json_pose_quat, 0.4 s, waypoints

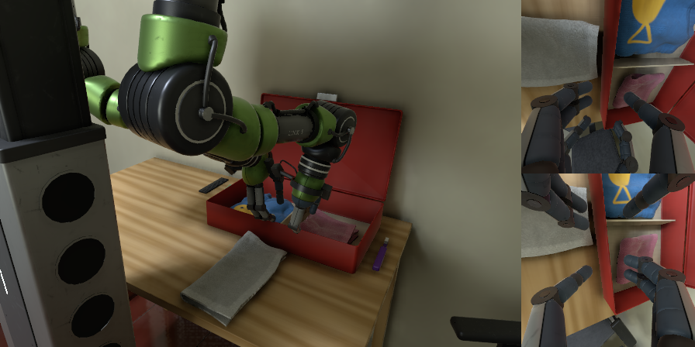R 333 -192 125, 37 27 -89, 91 11 41, 44, tips 0 -31 145, 12 30 147, -12 30 147. L 329 -114 126, 30 -20 -93, 95 12 28, 44, tips 0 31 146, 12 -30 147, -12 -30 147. Base. Camera -294 -544 527, 74 56 -39, 61 -79 2
{"right": {"position": [0.333, -0.192, 0.125], "rotation": [0.054, 0.628, 0.741, 0.231], "gripper": 0.044, "thumb": [0.000, -0.031, 0.145], "index": [0.012, 0.030, 0.147], "middle": [-0.012, 0.030, 0.147]}, "left": {"position": [0.329, -0.114, 0.126], "rotation": [0.180, 0.664, 0.726, 0.028], "gripper": 0.044, "thumb": [0.000, 0.031, 0.146], "index": [0.012, -0.030, 0.147], "middle": [-0.012, -0.030, 0.147]}, "base": [0.000, 0.000, 0.000]}

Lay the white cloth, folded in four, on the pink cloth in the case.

{"right": {"position": [0.233, -0.157, 0.076], "rotation": [-0.041, 0.653, 0.745, 0.128], "gripper": 0.045, "middle": [-0.012, 0.031, 0.147]}, "left": {"position": [0.224, -0.077, 0.076], "rotation": [0.084, 0.657, 0.745, -0.080], "thumb": [0.000, 0.032, 0.146]}}
